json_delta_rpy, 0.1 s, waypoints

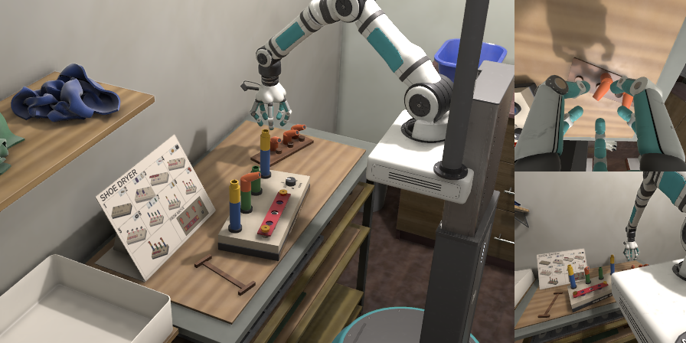R 639 -158 147, -2 -5 -100, -74 -67 5, 60, tips 0 -39 146, 36 -12 146, 22 31 146, -22 31 147, -36 -11 147. Base. Camera -364 1903 1370, 39 -75 -53, -89 -46 0

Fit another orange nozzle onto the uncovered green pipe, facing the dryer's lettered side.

{"arm": {"position": {"x": 1.6, "y": -10.1, "z": -15.2}, "rotation": {"roll": -0.3, "pitch": -0.3, "yaw": 0.9}, "thumb": {"thumb_x": 0.0, "thumb_y": -0.1, "thumb_z": 0.0}, "index": {"index_x": -0.4, "index_y": 0.1, "index_z": -0.1}, "middle": {"middle_x": -0.1, "middle_y": -0.3, "middle_z": -0.1}, "ring": {"ring_x": 0.0, "ring_y": -0.2, "ring_z": -0.1}, "little": {"little_x": 0.5, "little_y": 0.1, "little_z": -0.1}}, "base": {"forward": 0.2, "left": 0.3, "turn_left": 0.0}}
